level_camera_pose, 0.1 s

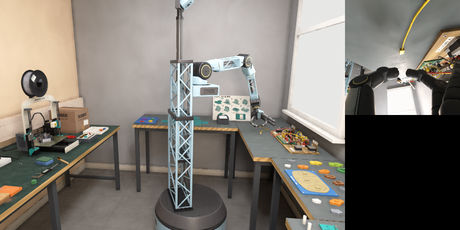R 807 565 2101, -1 71 -70, 96 -19 -20, 15, tips 0 -20 158, 30 125 157, 0 18 160, -30 125 157. Base. Camera 635, 0 21 98, 100 0 0
R702641775499571430596481480015t500500500i500500500m500500500r500500500 B500500500

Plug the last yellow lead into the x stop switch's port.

R702646775501570429597481482015m500499500r500501499
